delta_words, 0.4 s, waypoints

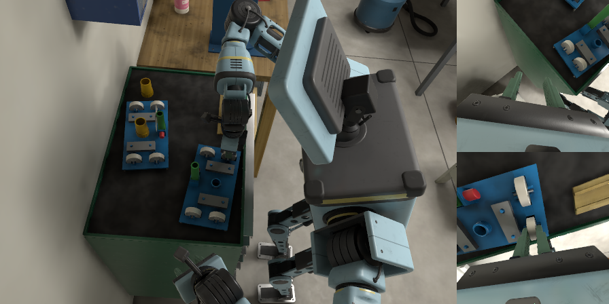R 74 969 623, 0 100 1, 17 -1 98, 15. L -33 899 238, -33 83 45, 81 1 58, 44. Base. Camera 1023, 6 84 54, 100 -7 0

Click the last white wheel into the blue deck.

R down 22 close 15 L right 0
